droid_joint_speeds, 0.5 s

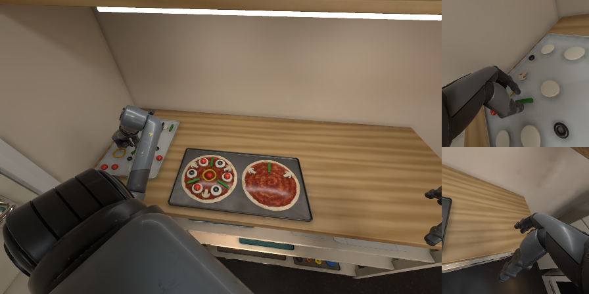R joints 36 85 -20 125 -113 80 -125, 488 -224 1094, 0 0 -100, 99 -12 0, 96, tips 17 -13 122, 29 106 123, 6 107 125, -18 107 121. L joints -8 20 37 105 -14 -99 68, 270 658 902, 0 -1 -100, 33 -95 1, 9, tips 17 -29 124, 25 -64 125, 6 -44 75, -13 -41 67. Torso joints 698. Base. Head 38 48. Camera 112 48 1451, 53 41 -74, 62 -79 0

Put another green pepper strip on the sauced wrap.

[0.01, -0.01, 0.00, 0.00, 0.00, 0.01, 0.00, 0.00, 0.000, 0.000, 0.000, 0.000, 0.000, 0.000, 0.000, 0.000, 0.000, 0.000, 0.000, 0.000, 0.00, -0.04, -0.03, -0.10, -0.04, 0.09, 0.08, 0.91, 0.000, 0.000, 0.000, 0.000, 0.000, 0.000, 0.000, 0.000, 0.000, 0.000, 0.000, 0.000, 0.000, 0.000, 0.000, 0.000, 0.00, 0.00]
